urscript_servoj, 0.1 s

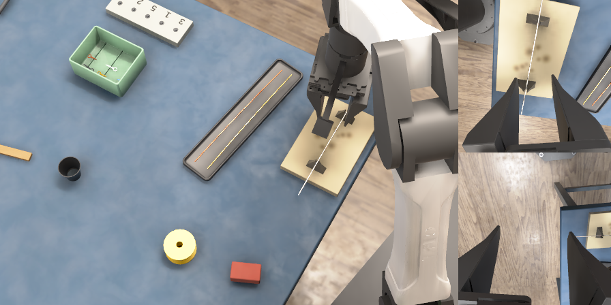R joints 38 11 96 74 90 38, 265 -104 962, -1 -1 -100, -1 100 -1, 75. L joints 38 26 97 56 90 -24, 337 107 867, 1 0 -100, 89 46 1, 37. Camera 63 587 1882, 31 -30 -90, -74 -67 -4
servoj([0.6689, 0.1845, 1.6816, 1.2872, 1.5737, 0.6630]) # right
rq_move(0) # right
servoj([0.6672, 0.4624, 1.6902, 0.9811, 1.5786, -0.4275]) # left
rq_move(130) # left

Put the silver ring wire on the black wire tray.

servoj([0.6826, 0.4802, 1.7230, 0.9418, 1.5786, -0.5354]) # left
rq_move(140) # left
